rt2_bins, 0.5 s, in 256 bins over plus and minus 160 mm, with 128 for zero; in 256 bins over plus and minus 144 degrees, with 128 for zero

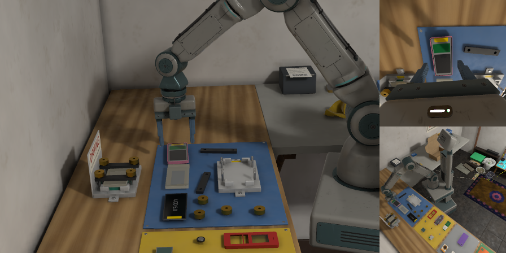R 568 5 858, -1 0 -100, -93 -38 1, 74. Camera 39 1336 1484, 32 -87 -38, -94 -33 -5

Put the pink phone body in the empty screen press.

0 129 128 127 128 128 128 83
